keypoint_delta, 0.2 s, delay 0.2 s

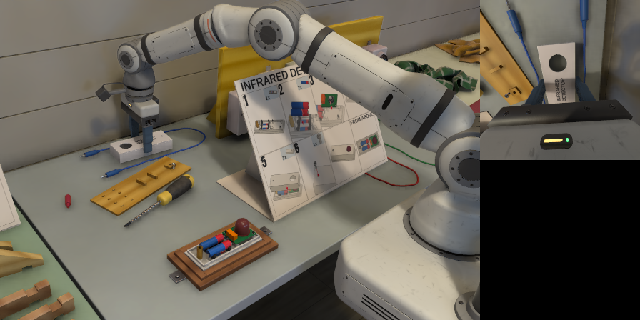R -209 601 1070, 0 100 0, -60 0 80, 57. Base. Camera 631, 3 51 86, 100 -6 0

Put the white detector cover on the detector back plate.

R511445481486499500517500497 B500500500
